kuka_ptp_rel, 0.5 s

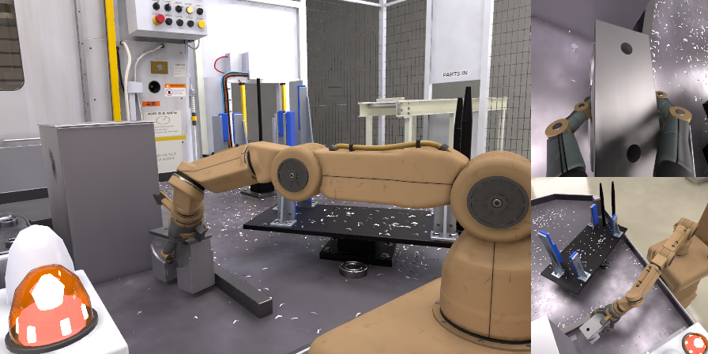R joints -24 79 26 -50 52 99, 614 146 85, 65 -16 -74, 21 -90 38, 54, tips 0 -37 122, 10 34 123, -10 29 123. Torso joints 286. Camera -132 438 365, 81 -56 -17, -57 -82 -4

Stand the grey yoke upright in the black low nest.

PTP_REL {A1 3.44, A2 -24.05, A3 25.93, A4 3.49, A5 -5.10, A6 -3.67}
GRIP(39.1)
